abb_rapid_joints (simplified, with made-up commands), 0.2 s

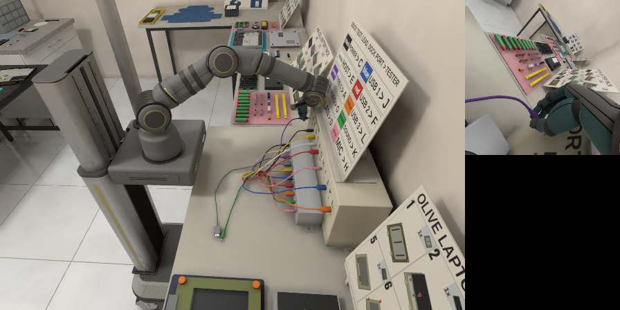R joints -23 56 -21 63 61 69 -116, 561 219 137, 11 4 -99, -17 99 2, 7, tips 14 29 105, 20 49 105, 6 48 105. Torso joints 586. Base. Camera 389 -711 776, -9 74 -67, 100 8 -5
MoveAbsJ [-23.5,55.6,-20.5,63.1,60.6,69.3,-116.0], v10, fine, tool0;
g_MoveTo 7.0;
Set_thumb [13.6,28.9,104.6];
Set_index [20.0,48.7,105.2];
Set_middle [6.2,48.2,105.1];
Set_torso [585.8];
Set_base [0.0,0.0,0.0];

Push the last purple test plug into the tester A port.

MoveAbsJ [-23.0,57.3,-20.7,60.1,60.2,70.3,-114.5], v60, fine, tool0;
g_MoveTo 0.0;
Set_thumb [16.0,50.5,96.1];
Set_index [18.5,39.0,101.8];
Set_middle [4.9,38.1,100.1];
